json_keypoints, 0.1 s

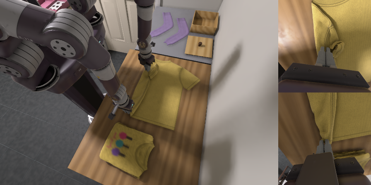R 341 -124 46, 6 1 -100, 100 1 6, 7. L 362 195 51, 7 0 -100, 92 -39 7, 6. Base. Camera 534 -334 728, -22 44 -87, 94 33 -7
{"right": {"points": [334.4, -125.6, 166.1, 327.8, -123.9, 45.5, 354.7, -123.7, 47.0]}, "left": {"points": [352.9, 195.0, 170.9, 373.6, 189.6, 52.1, 349.9, 199.6, 50.3]}, "base": [0.0, 0.0, 0.000]}

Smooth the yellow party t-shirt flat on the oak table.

{"right": {"points": [333.9, -126.2, 160.4, 326.8, -124.5, 39.7, 355.2, -124.3, 41.4]}, "left": {"points": [351.4, 193.4, 164.9, 374.1, 188.5, 46.4, 348.6, 199.4, 44.3]}, "base": [-0.1, -0.1, 0.000]}
